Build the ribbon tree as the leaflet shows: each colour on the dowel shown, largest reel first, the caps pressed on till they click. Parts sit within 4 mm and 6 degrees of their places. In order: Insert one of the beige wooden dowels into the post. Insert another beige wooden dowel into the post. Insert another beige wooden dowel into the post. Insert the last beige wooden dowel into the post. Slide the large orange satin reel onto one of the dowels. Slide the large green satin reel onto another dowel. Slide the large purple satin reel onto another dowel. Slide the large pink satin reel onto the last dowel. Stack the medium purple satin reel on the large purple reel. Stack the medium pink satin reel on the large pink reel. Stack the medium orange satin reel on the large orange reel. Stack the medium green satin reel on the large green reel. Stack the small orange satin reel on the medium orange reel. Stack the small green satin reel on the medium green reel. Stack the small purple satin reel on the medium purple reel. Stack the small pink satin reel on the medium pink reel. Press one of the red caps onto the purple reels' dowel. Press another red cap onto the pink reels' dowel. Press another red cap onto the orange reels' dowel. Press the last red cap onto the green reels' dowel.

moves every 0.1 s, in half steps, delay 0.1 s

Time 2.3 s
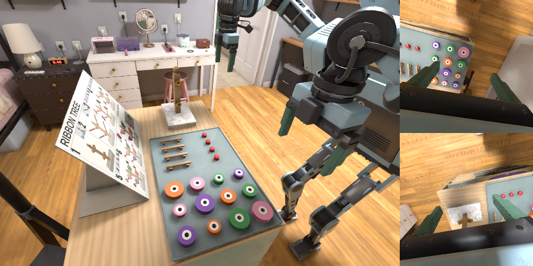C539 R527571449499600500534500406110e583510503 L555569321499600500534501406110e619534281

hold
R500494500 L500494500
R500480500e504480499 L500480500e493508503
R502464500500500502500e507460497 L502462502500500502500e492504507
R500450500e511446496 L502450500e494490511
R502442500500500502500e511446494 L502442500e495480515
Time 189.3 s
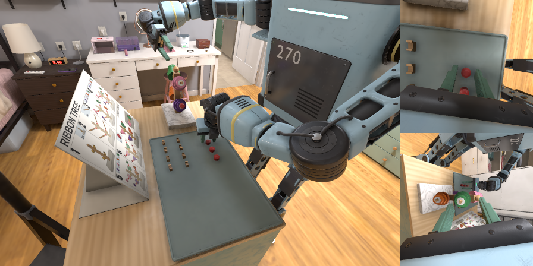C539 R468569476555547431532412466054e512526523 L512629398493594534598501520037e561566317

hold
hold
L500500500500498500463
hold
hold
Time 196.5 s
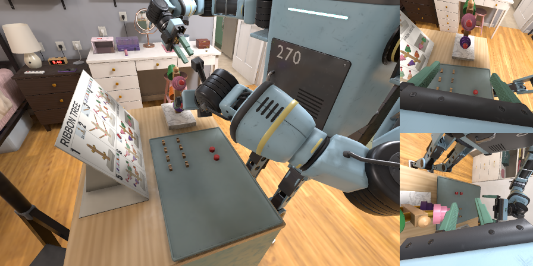C539 R495560429556567452547426451037e507523519 L500577377479564574597504523110e573554291

R544544418530488515500 L529502412466500489500
R542550421529488517500 L530502410466500489500
R539558424529490517500 L530498410466500489500
R536568428531490517500 L532500411466498489500
R535576434531490519500e449506387 L529500412468498489500
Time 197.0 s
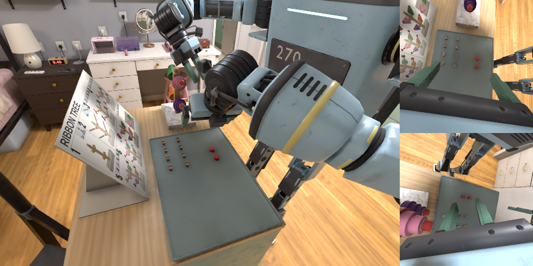C539 R506575408549585480562450439037e490525495 L508578353486586550597502523110e578542281

R532578439531492519500 L528498416473500490500
R526580444531494519500 L523498433483500494500
R525584448533494519500 L516500454e522484484
R523584452533496519500 L507500477496500499500
R520584455531498519500
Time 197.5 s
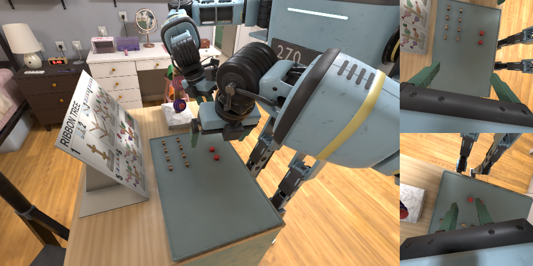C539 R513597392534594510572481433037e482529462 L513577337490592537597501524110e584536276

R519586461527498516500
R517580467522498513500e516534405
R513564476512498509500e516526436
R507544485
R501522494500500500500
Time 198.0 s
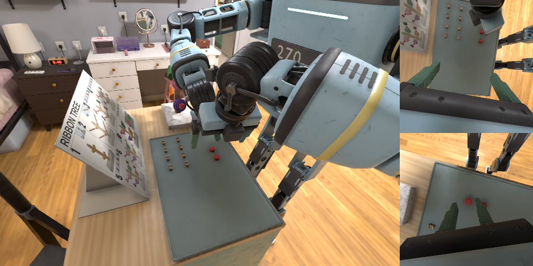C539 R517616384524593526574500432037e486538440 L513577337490593537597501524110e583536276

R500508500
hold
hold
R502522500
R503544503
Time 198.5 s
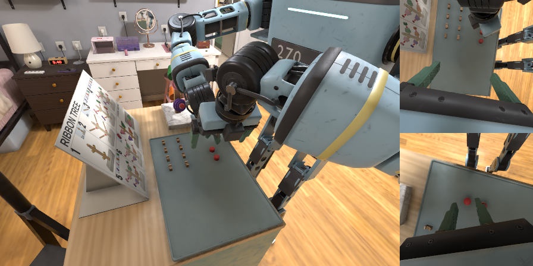C539 R517619384525593526574499432037e486540440 L513577337490593537597501524110e583536276

R505552505
R501548504
R502538502
R502524500
R500510498
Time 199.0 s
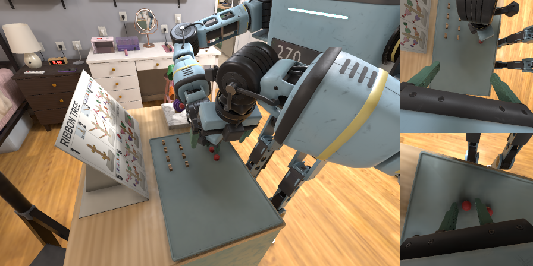C539 R518630385525593526574499432037e488546439 L513577337490593537597501524110e583536276

R500504500
hold
R500500500500500500463
R500500500
hold
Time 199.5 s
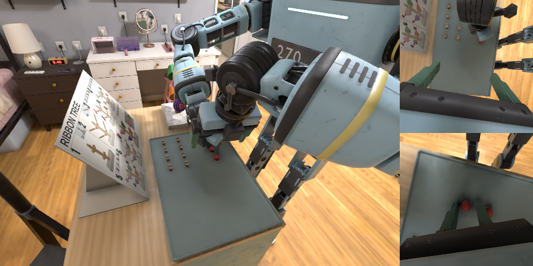C539 R518630385525593526574499432021e488547439 L513577337490593537597501524110e583536276

hold
R500496500
R498478502
R489456506e487468512
R468440516e480454526
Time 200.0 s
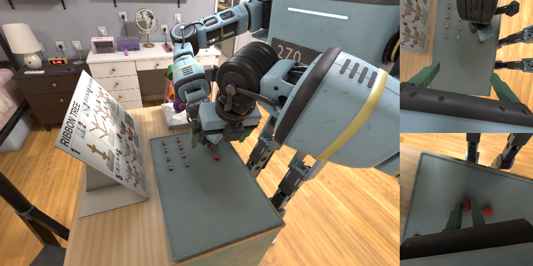C539 R517626385525593526574499432020e487543440 L513577337490593537597501524110e583536276

R449434528
R435438537
R425444543497502497500
R424454547488504491500
R424458547480504488500
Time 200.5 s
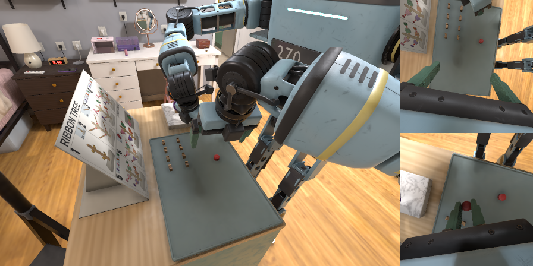C539 R500610396528594521573494431020e483533457 L513577337490592537597501524110e583536276

R424464551475504484500
R425470553473506482500e508488594
R428476558471506483500e514492587
R429478562470506485500
R432482567468506485500
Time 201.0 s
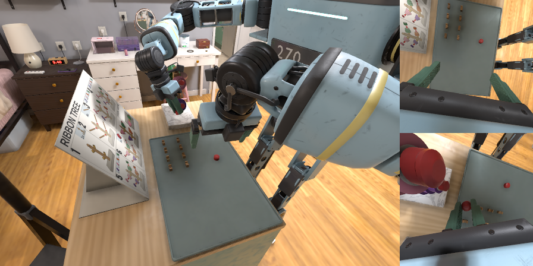C539 R479602411541591495566466433020e486531482 L513577337490592537597501524110e583536276

R437488572469506483500
R441490575468506485500
R446492578470506487500
R455496584470506487500e523506546
R464498590468506487500e522506540
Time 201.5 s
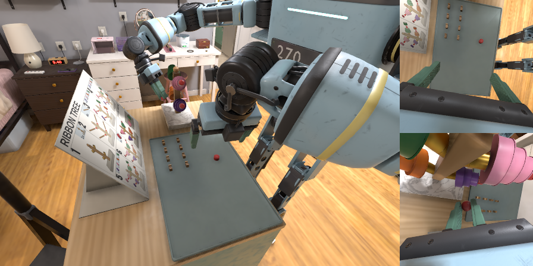C539 R464599432552579468556440444020e492534497 L513577337490592537597501524110e583536276

R472500592468506489500
R482500594467506491500
R493504597468504489500
R502502597467504491500
R513502591471502492500
